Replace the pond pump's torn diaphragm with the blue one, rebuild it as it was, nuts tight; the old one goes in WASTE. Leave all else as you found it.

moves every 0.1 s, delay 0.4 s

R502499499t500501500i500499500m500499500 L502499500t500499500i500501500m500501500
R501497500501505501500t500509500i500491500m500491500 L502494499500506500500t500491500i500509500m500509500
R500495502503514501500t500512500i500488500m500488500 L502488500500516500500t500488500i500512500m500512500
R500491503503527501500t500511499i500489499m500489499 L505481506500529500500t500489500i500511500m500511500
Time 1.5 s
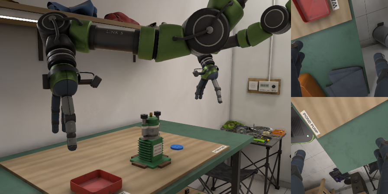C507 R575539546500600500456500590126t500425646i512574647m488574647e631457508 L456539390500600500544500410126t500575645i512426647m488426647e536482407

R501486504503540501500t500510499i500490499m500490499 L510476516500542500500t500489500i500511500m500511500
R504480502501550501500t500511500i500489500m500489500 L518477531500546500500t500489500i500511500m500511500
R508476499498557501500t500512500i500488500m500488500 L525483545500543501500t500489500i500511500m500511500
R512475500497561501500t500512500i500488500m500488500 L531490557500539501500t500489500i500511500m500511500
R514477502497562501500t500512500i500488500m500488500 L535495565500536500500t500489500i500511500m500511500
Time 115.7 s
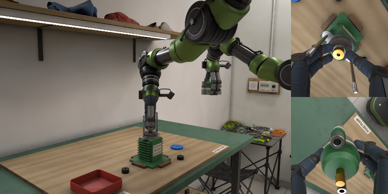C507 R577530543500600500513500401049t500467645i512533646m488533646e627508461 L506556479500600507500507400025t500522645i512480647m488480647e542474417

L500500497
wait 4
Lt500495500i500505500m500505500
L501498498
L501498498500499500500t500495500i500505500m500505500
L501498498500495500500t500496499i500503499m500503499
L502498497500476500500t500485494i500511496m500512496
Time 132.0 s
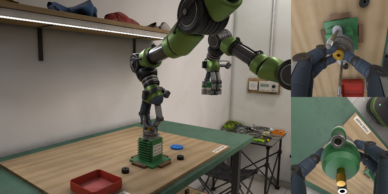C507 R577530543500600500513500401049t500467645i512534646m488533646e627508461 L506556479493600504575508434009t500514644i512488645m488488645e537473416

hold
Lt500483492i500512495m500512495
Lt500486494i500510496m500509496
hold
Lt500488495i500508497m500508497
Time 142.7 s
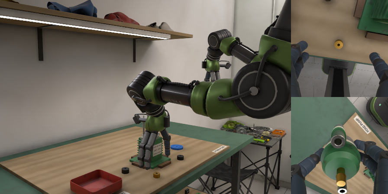C507 R577530543500600500513500401049t500467645i512534646m488533646e626508461 L510571447500600499559500581109t500564646i512438647m488438647e558512368

L497433527501481500500t500495500i500504500m500503500
L494447545501470499500t500478498i500517499m500516499
L492464561502460499500t500496499i500502500m500503500
L491480567502456499500t500480497i500517499m500517499
L492491566503457500500t500507499i500497499m500498499
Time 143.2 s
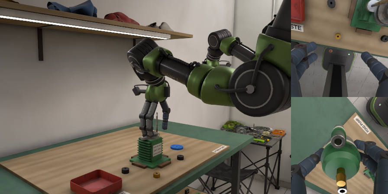C507 R577530543500600500513500401049t500467645i512534646m488533646e626508461 L510545450500600500553500585078t500548646i512453647m488453647e556510371

L494498555503464501500
L496505540503473501500m500493499
L498508524502483501500
hold
L499504504
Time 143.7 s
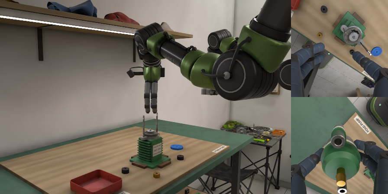C507 R577530543500600500513500401049t500467645i512534646m488533646e626508461 L507536473501600502503498600062t500539644i512461646m488461646e552504385

hold
hold
hold
hold
L501509498t500495493i500504493m500505493
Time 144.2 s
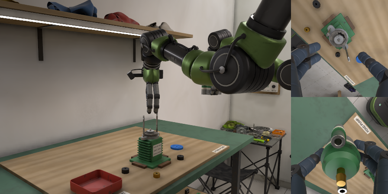C507 R577530543500600500513500401049t500467645i512534646m488533646e627508461 L506539480500600503488497599069t500544644i512457645m488457645e552503388

L501519498500499500500
L502531498t500495493i500504493m500504493
L501538498t500495493i500504493m500504493
L501542498t500495493i500505493m500504493
L501543498t500495494i500505494m500504494
L500538498t500495497i500505497m500504497
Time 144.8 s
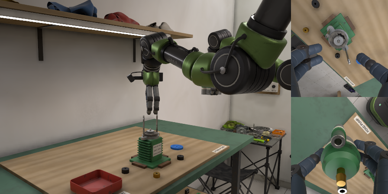C507 R577530543500600500513500401049t500467645i512534646m488533646e627508461 L506543480500600503488497599059t500539637i512462639m488463638e552503387

L500530498t500496499i500504499m500505499
L500518499t500495499i500504499
Lt500495500i500506500m500505500
L501503499t500495500m500505500
Lt500495500i500505500m500505500
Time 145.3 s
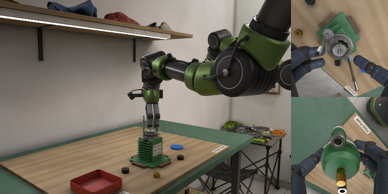C507 R577530543500600500513500401049t500467645i512534646m488533646e627508461 L506558480500600503487497599044t500531630i512470631m488470631e553504386

Lt500495500i500505500m500505500
Lt500495500i500506500m500505500
Lt500495500i500505500m500505500
Lt500495500i500505500m500505500
Lt500495500i500505500m500505500
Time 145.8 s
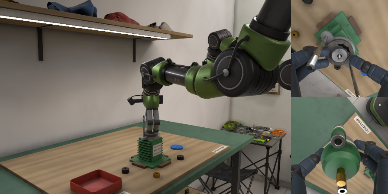C507 R577530543500600500513500401049t500467645i512534646m488533646e627508461 L506561480500600503487497599030t500524630i512477631m488477631e553504386

Lt500495500i500505500m500505500
Lt500495500i500501500m500505500
Lt500495500i500500499m500500499
Lt500498498i500503498m500502498
L500500498t500496497i500507497m500504497
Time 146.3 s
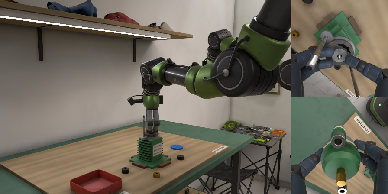C507 R577530543500600500513500401049t500467645i512534646m488533646e627508461 L506561480500600503487497599015t500516630i512484631m488484631e553504386

Lt500494495i500509496m500507497
Lm500506497
Li500507497
Lm500505498
hold
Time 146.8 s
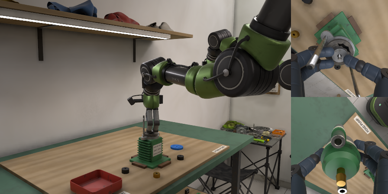C507 R577530543500600500513500401049t500467645i512534646m488533646e626508461 L506561480500600503487497599014t500516629i512483631m488484631e553504386

hold
L500488499
L500474499
L500454497
L499440494
L497432483
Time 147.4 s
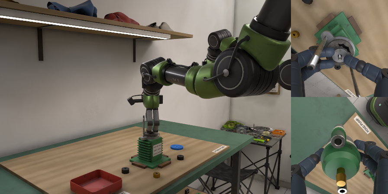C507 R577530543500600500513500401049t500467645i512534646m488533646e626508461 L506561480500600503487497599015t500516629i512484631m488485631e553504386

L494432471
L490442454500500500500
L486456440
L483475428
L482492423
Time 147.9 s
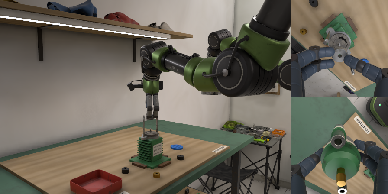C507 R577530543500600500513500401049t500467645i512534646m488533646e627508461 L506542478499600504487496599014t500516629i512484631m488485631e553505385

L483512424
L485529430
L488548444
L492562459
L495572475
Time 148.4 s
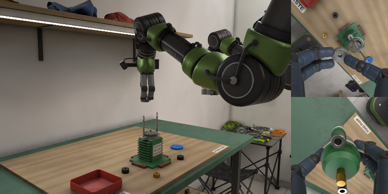C507 R577530543500600500513500401049t500467645i512534646m488533646e627508461 L500530455499600504487496599014t500516629i512484631m488485631e554510373

L498577487
L500580494
Ri500480496 L501580497
L501577497
L501571498
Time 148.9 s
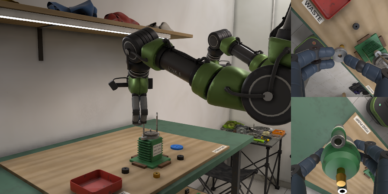C507 R577530543500600500513500401049t500467645i512534646m488533646e626508461 L495549437500600504487496599014t500516629i512484631m488485631e561514361

L501558498
L501542498
L501525499
hold
hold
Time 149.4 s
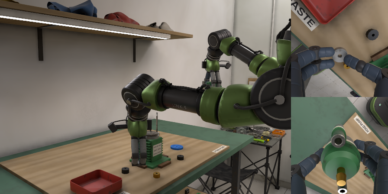C507 R577530543500600500513500401049t500467645i512534646m488533646e626508461 L495579436500600503487497599014t500516629i512484631m488485631e562514360

hold
Rt500521494i500481495
hold
Lt500495497i500506497m500504498
Lt500498499i500502499m500501499
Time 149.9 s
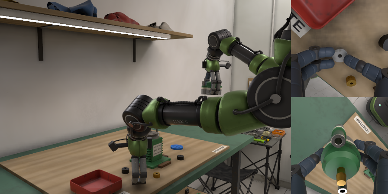C507 R577530543500600500513500401049t500467645i512534646m488533646e626508461 L495587436499600503487497599014t500516629i512484631m488485631e561514361

Lt500501500i500499500m500499500
Lt500502500i500497500m500498500
L500498499t500504500i500496500m500496500
L500489499t500509500i500491500m500491500
L500477499t500517502i500484502m500484502
L501459500t500515503m500485503
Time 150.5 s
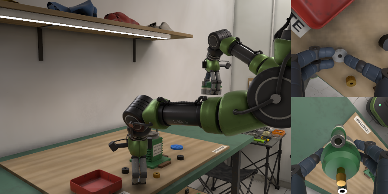C507 R577530543500600500513500401049t500467645i512533646m488533646e626508461 L495588436499600503487497599016t500516629i512483631m488484631e561514361

L501445501m500490502
L503434506
L504429511i500499500
L506429520
L508432530
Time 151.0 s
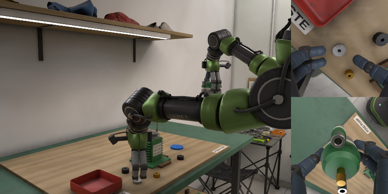C507 R577530543500600500513500401049t500467645i512533646m488533646e626508461 L495578437499600504487496599050t500534632i512467633m488467633e562514360

L511438541
L513446550
L515456558
L517466564
L517477566
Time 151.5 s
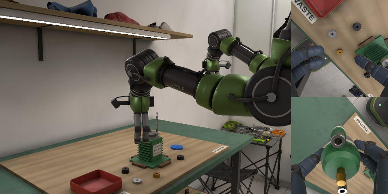C507 R577530543500600500513500401049t500467645i512533646m488533646e626508461 L497552445499600503487497599052t500535632i512466633m488466633e560513364

L517484564
L514491554
L511494541
L507497525
L504498512
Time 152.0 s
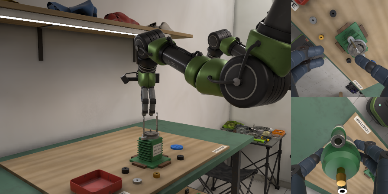C507 R577530543500600500513500401049t500467645i512533646m488533646e626508461 L503540468499600503487497599052t500535632i512466633m488466633e553507380

hold
hold
hold
L500510499
L500521499
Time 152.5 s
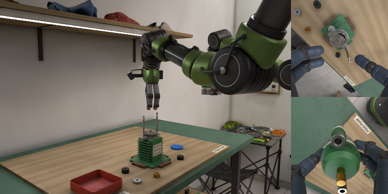C507 R577530543500600500513500401049t500467645i512533646m488533646e627508461 L506539479499600503487497599052t500535632i512466633m488466633e552503388

L500534498
L501541498
L501546498
L501547498
L500541498501500500500
L500532498
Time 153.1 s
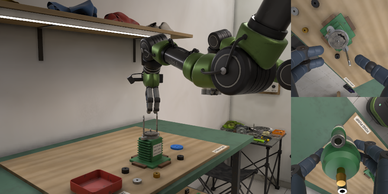C507 R577530543500600500513500401049t500467645i512533646m488533646e627508461 L506545480500600503487497599052t500535632i512466633m488466633e553504387

L500520498
hold
hold
hold
hold
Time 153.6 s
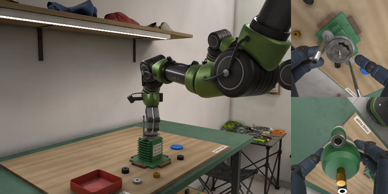C507 R577530543500600500513500401049t500467645i512533646m488533646e627508461 L506561480500600503487497599052t500535632i512466633m488466633e553505385

Lt500496497i500504497m500504497
Lt500495497i500505497m500505497
Li500505498m500505498
Lt500496500i500505500m500505500
L501499499t500495500i500505500m500505500
Lt500495500i500505500m500505500
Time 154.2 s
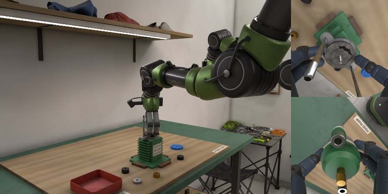C507 R577530543500600500513500401049t500467645i512533646m488533646e627508461 L506563479500600504487496599046t500532630i512469631m488469631e553505385

Lt500499499i500501499m500501499
Lt500496498i500503499m500503499
L500498499t500493497i500505498m500505498
L500489499t500492497i500506498m500506498
L500477499
L500459499
L500445498
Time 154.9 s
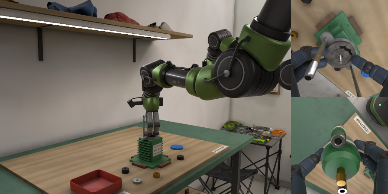C507 R577530543500600500513500401049t500467645i512533646m488533646e626508461 L506563479500600504487496599039t500529630i512472631m488472631e553505385

L498439495
L494441490
L485454479499501500500
L475468467
L466483454499502500500
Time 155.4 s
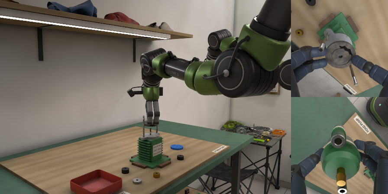C507 R577530543500600500513500401049t500467645i512533646m488533646e627508461 L506549479499600504487496599039t500529630i512472631m488472631e553504386

L459492445
L455497440500502500500
L453498438500502500500
L453499438500502500500
L453499439500502500500
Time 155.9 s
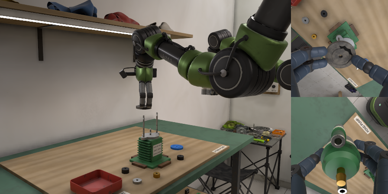C507 R577530543500600500513500401049t500467645i512533646m488533646e627508461 L497536468499600503489497599039t500529630i512472631m488472631e550505382

L455500441500502500500
L458503444
L465513452
L472527462500501500500
L483543475
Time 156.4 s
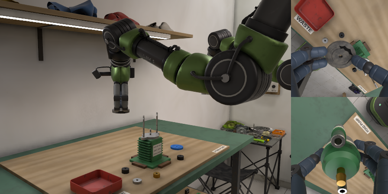C507 R577530543500600500513500401049t500467645i512533646m488533646e627508461 L478536445500600504491496600039t500529630i512472631m488472631e544506373

L491556486
L497563494
L500565497
L501556499
L501544499
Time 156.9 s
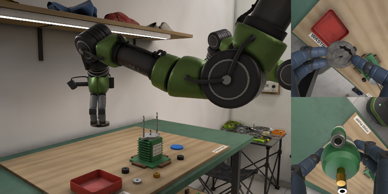C507 R577530543500600500513500401049t500467645i512533646m488533646e627508461 L468547432500600504493496600039t500529630i512472631m488472631e542507368

L501527499
hold
hold
hold
hold
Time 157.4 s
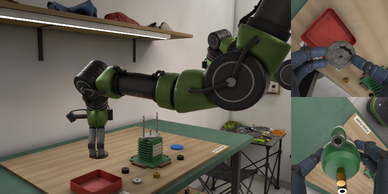C507 R577530543500600500513500401049t500467645i512533646m488533646e626508461 L467567431500600504493496600039t500529630i512472631m488472631e543508367

L500504493
L498511488
L498521485
L498529487
L499534491
L500535495
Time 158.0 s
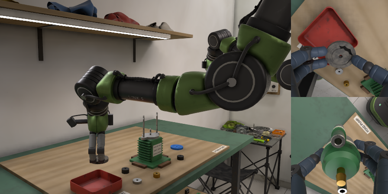C507 R577530543500600500513500401049t500467645i512533646m488533646e627508461 L467569431500600504493496600039t500529630i512472631m488472631e543508366

L500529497
L501523498
L500515499
L501510499
hold
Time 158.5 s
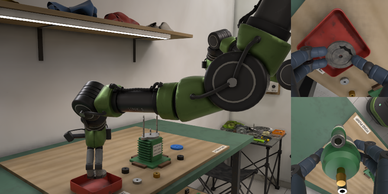C507 R577530543500600500513500401049t500467645i512533646m488533646e626508461 L467581427500600504493496600039t500529630i512472631m488472631e542507366

hold
hold
hold
L501500499t500494497i500505498m500505498
Lt500498499i500502499m500502499
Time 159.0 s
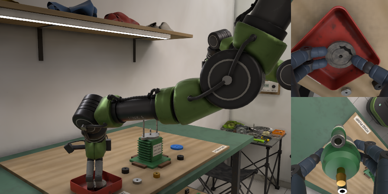C507 R577530543500600500513500401049t500467645i512533646m488533646e626508461 L466586427500600504493496600039t500529630i512472631m488472631e541507367

Lt500501500i500499500m500499500
L500497500t500502500i500497500m500497500
L500489499t500504500i500496500m500496500
L500480499
L501471499
L502464500
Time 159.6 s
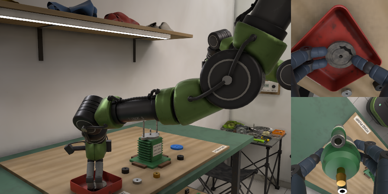C507 R577530543500600500513500401049t500467645i512533646m488533646e626508461 L467587427500600504493496600041t500529629i512471631m488471631e541507367

L503452502
L505441505
L509432510
L514429517499501500500
L522432527
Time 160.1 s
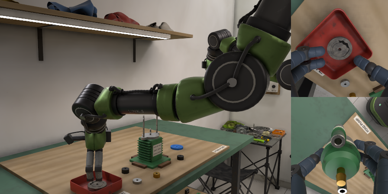C507 R577530543500600500513500401049t500467645i512533646m488533646e626508461 L467576427500600504493496600047t500533629i512468631m488468631e543508366

L529439536499502500500
L536449545500502500500
L541460552500502500500
L544472557500503500500
L547482560
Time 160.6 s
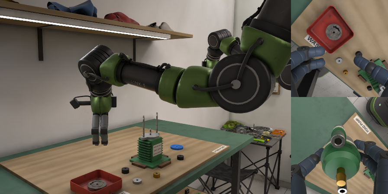C507 R577530543500600500513500401049t500467645i512533646m488533646e626508461 L472551434499600503494497600047t500533629i512468631m488468631e545508368

L548490561500503499500
L549495562501503499500
L549498563501503500500
L549499563501503500500
L549499563501503500500
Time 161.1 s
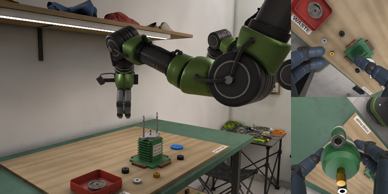C507 R577530543500600500513500401049t500467645i512533646m488533646e626508461 L488540456499600503497497600047t500533629i512468631m488468631e548507376

L549499562501503500500
L549499562501503500500
L549499562501503500500
L549499562500503500500
L549500562500503500500
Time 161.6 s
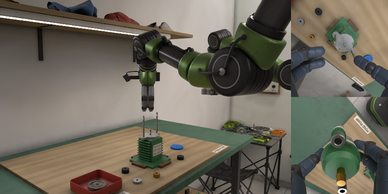C507 R577530543500600500513500401049t500467645i512533646m488533646e626508461 L507540480500600503501497600047t500533629i512468631m488468631e551503388

L548506560501503500500
L546515557501503500500
L538530547
L529542536
L518545521501501500500
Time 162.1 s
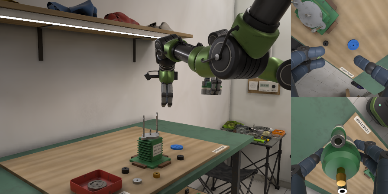C507 R577530543500600500513500401049t500467645i512533646m488533646e627508461 L525541504500600502505498600047t500533629i512468631m488468631e555494404

L509539509
L504526502
hold
hold
hold
